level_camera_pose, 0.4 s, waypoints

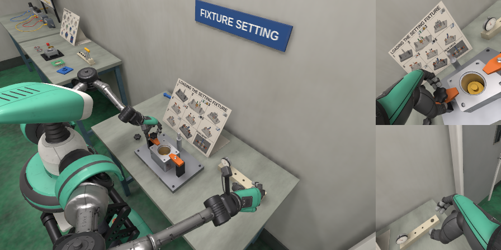R 203 676 412, 10 64 76, 99 -1 -12, 44, tips 15 17 124, 24 76 125, 7 77 125, -10 40 66, -21 39 59. L -178 811 789, 1 100 0, -73 1 -68, 42, tips 15 -18 124, 23 -75 126, 6 -75 125, -10 -40 66, -21 -39 60. Base. Camera 963, 0 68 73, 100 0 0
R551669353510564576599499488044t500500500i500500500m500500500r500500500l500500500 L455703447501600500427501432042t500500500i500500500m500500500r500500500l500500500 B500500500

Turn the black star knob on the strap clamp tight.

R550669353510564576599499488045 L455703447500600501427501432019t500494500i500504500m500508500r500500499l501500500
